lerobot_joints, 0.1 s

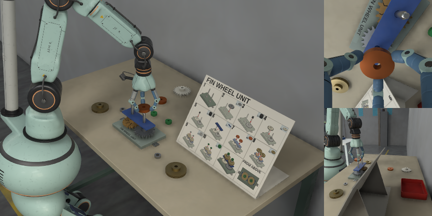R joints 30 1 125 6 47 -34, 296 -173 998, 0 1 -100, 100 0 0, 48, tips 0 -33 146, 27 15 146, -27 16 146. Torso joints 254. Base. Camera -530 -1317 1883, 53 66 -54, 78 -62 1
{"j1.pos": 30.2, "j2.pos": 1.3, "j3.pos": 124.7, "j4.pos": 6.4, "j5.pos": 46.9, "j6.pos": -34.5, "grip.pos": 34, "thumb_x.pos": 0.0, "thumb_y.pos": -33.2, "thumb_z.pos": 146.1, "index_x.pos": 27.2, "index_y.pos": 15.4, "index_z.pos": 146.5, "middle_x.pos": -27.4, "middle_y.pos": 16.4, "middle_z.pos": 146.2, "t1.pos": 253.7, "forward.pos": 0.0, "left.pos": 0.0, "turn_left.pos": 0.0}

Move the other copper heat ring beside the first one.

{"j1.pos": 26.5, "j2.pos": 0.9, "j3.pos": 121.8, "j4.pos": 5.4, "j5.pos": 50.0, "j6.pos": -30.0, "grip.pos": 24, "thumb_x.pos": 0.0, "thumb_y.pos": -21.1, "thumb_z.pos": 142.5, "index_x.pos": 10.1, "index_y.pos": 5.9, "index_z.pos": 139.8, "middle_x.pos": -11.4, "middle_y.pos": 6.4, "middle_z.pos": 139.7, "t1.pos": 253.7, "forward.pos": 0.0, "left.pos": 0.1, "turn_left.pos": 0.0}
